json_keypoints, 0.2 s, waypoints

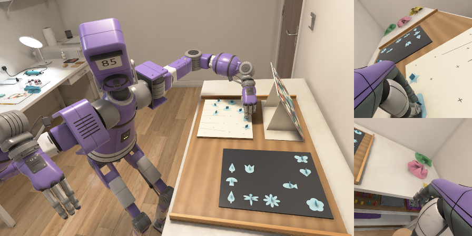R 316 -367 1117, 0 0 -100, 100 0 0, 96, tips 15 -12 123, 21 106 124, 4 106 125, -13 107 122. L 401 464 919, 3 -7 -100, -62 78 -7, 0, tips 14 -37 125, 16 -54 126, 7 -44 66, -10 -42 59. Camera 850 -426 1587, -61 57 -55, 74 66 -13
{"right": {"points": [316.3, -367.4, 1236.5, 258.3, -367.4, 1116.5, 374.3, -367.4, 1116.6], "thumb": [14.9, -12.0, 123.1], "index": [21.1, 105.6, 124.2], "middle": [3.9, 106.3, 125.3], "ring": [-12.6, 106.7, 121.6]}, "left": {"points": [396.9, 472.5, 1038.8, 394.8, 472.2, 918.4, 407.1, 456.5, 919.9], "thumb": [14.4, -36.7, 124.7], "index": [16.2, -54.2, 125.6], "middle": [6.6, -43.8, 65.9], "ring": [-9.7, -42.2, 58.6]}}

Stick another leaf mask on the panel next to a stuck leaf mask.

{"right": {"points": [316.4, -367.4, 1236.5, 258.4, -367.5, 1116.5, 374.4, -367.2, 1116.6]}, "left": {"points": [396.7, 472.6, 1049.5, 392.3, 475.2, 928.8, 409.4, 453.6, 930.9], "thumb": [14.9, -30.5, 124.7], "index": [15.5, -62.7, 125.6], "middle": [6.6, -43.8, 70.8], "ring": [-9.8, -41.1, 63.2]}}
